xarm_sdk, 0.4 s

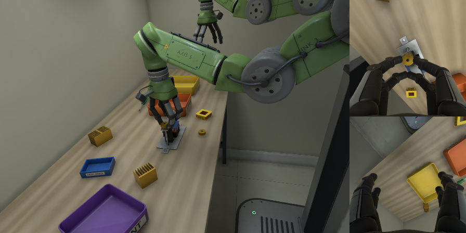R 408 -431 229, 0 0 -100, 55 84 0, 126, tips 18 -74 147, 18 74 147, -18 74 147, -18 -74 147. L 451 77 94, -3 -6 -100, 89 -45 0, 18, tips 18 17 146, 18 -17 146, -18 -6 142, -18 6 142. Base. Camera 212 621 435, 32 -81 -49, -95 -31 -11
right.set_servo_cartesian([407.8, -430.7, 229.0, 179.9, -0.2, 146.9])
right.set_gripper_position(850)
right.move_thumb(18.4, -73.8, 146.7)
right.move_index(18.4, 73.7, 146.7)
right.move_middle(-18.4, 73.7, 146.7)
right.move_ring(-18.4, -73.7, 146.7)
left.set_servo_cartesian([450.6, 77.2, 94.0, -179.8, 4.0, 63.2])
left.set_gripper_position(123)
left.move_thumb(18.2, 16.8, 145.6)
left.move_index(18.4, -17.4, 146.1)
left.move_middle(-18.4, -5.6, 142.1)
left.move_ring(-18.4, 5.6, 141.6)
base.move(0.0, 0.0, 0.0)

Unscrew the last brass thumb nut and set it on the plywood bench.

right.set_servo_cartesian([408.1, -430.7, 228.9, 179.9, -0.2, 146.9])
right.move_middle(-18.4, 73.6, 146.7)
left.set_servo_cartesian([466.2, 76.6, 94.5, -180.2, 3.9, 115.6])
left.set_gripper_position(25)
left.move_thumb(18.4, 2.4, 139.2)
left.move_index(18.4, 7.9, 134.9)
left.move_middle(-18.4, 5.6, 136.8)
left.move_ring(-18.4, -5.5, 135.9)
base.move(-0.1, 0.1, 0.0)
